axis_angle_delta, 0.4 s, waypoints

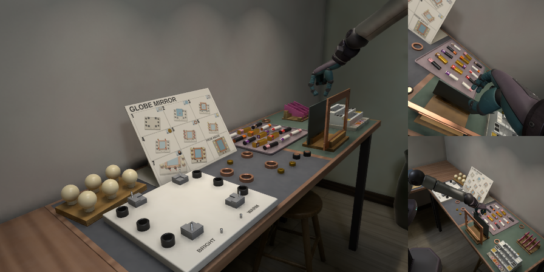R 692 6 214, 0 0 -100, 83 55 0, 25, tips 15 27 125, 24 66 125, 6 67 125, -10 40 66, -21 39 60. Base. Camera -343 753 436, 93 -22 -31, -25 -97 -6

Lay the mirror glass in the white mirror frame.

position: 0.7 -0.5 -4.7; gripper: 2.5; thumb: 0.0 0.0 0.0; index: 0.0 0.0 0.0; middle: 0.0 0.0 0.0; ring: 0.0 0.0 0.0; little: -0.1 0.0 0.0
